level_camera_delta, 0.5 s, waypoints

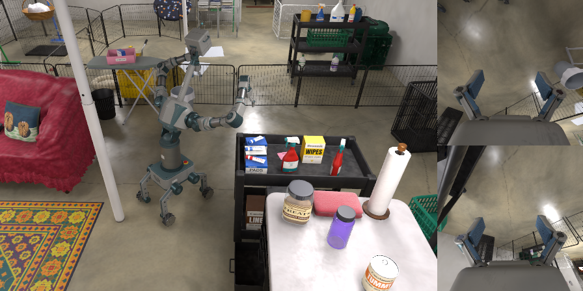R 216 1131 2088, 18 96 20, -70 -2 71, 96. L -198 1149 2575, -1 100 0, -70 0 71, 96. Base. Camera 2086, 0 59 81, 100 0 0

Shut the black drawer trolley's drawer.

R500500500500500500500 L500500500500500500500 B450429395
